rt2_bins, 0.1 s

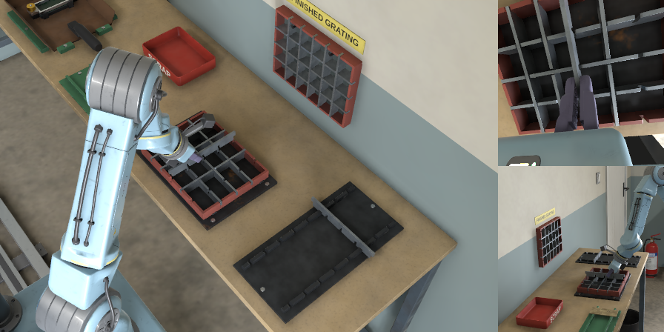R 467 228 57, 53 0 -85, 0 -100 0, 4. Base. Camera -5 -535 1145, 40 48 -78, 77 -64 0

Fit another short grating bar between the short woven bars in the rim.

0 128 128 126 128 128 128 255 128 128 128
